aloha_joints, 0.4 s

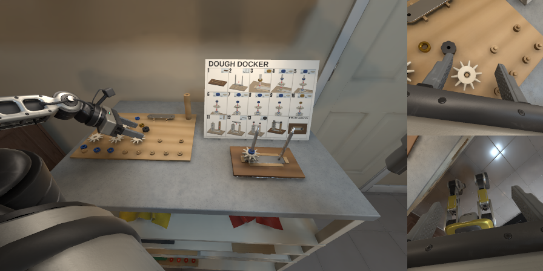R joints 107 35 -65 113 -61 115 -93, 319 -121 288, 0 0 -100, 0 -100 0, 110. L joints 80 118 -99 108 -53 37 -55, 333 510 64, 66 -26 -70, -36 -93 0, 68. Torso joints 410. Base. Head 35 40. Camera 109 49 413, 63 44 -64, 57 -82 0
[1.393, 2.053, -1.724, 1.876, -0.923, 0.651, -0.960, 0.62, 1.874, 0.611, -1.139, 1.968, -1.064, 2.001, -1.615, 1.00, 0.410, 0.000, 0.000, 0.000, 0.612, 0.697]

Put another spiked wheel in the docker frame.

[1.410, 2.050, -1.751, 1.840, -0.898, 0.664, -1.010, 0.62, 1.875, 0.610, -1.139, 1.968, -1.064, 2.001, -1.615, 1.00, 0.410, 0.000, 0.000, 0.000, 0.612, 0.697]
